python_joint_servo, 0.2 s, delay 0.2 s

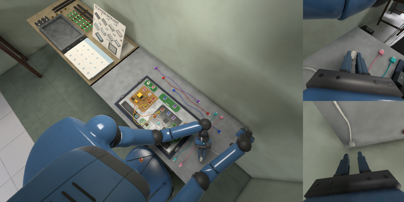R joints -3 40 64 7 -59 -9, 812 -159 62, 69 13 -71, -19 98 0, 28. L joints -21 30 76 58 -113 88, 458 -120 62, -50 -64 -58, -74 66 -8, 17. Torso joints 573. Base. Camera 201 -31 1155, 18 36 -92, 83 -55 -6
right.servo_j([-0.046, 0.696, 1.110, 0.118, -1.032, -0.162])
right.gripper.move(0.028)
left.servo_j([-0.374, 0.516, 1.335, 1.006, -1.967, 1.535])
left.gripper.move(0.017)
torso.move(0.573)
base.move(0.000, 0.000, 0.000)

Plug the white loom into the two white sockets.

right.servo_j([-0.044, 0.699, 1.092, 0.129, -1.019, -0.177])
left.servo_j([-0.374, 0.517, 1.334, 1.006, -1.967, 1.536])
left.gripper.move(0.000)
